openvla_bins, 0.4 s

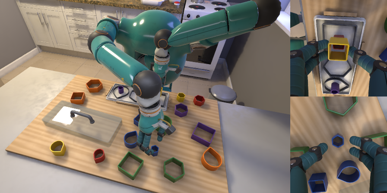R 31 158 545, 11 80 59, -67 49 -55, 39, tips 0 -29 145, 12 28 146, -12 28 146. L 60 -33 739, -3 73 69, -24 66 -71, 32, tips 0 24 145, 12 -25 147, -12 -25 146. Base. Camera 1424, 4 -73 -68

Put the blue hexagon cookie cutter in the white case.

130 143 141 128 129 129 40 128 135 127 128 122 127 128 122 127 126 137 135 130 125 128 35 128 128 128 128 128 128 128 128 128 128 128 128
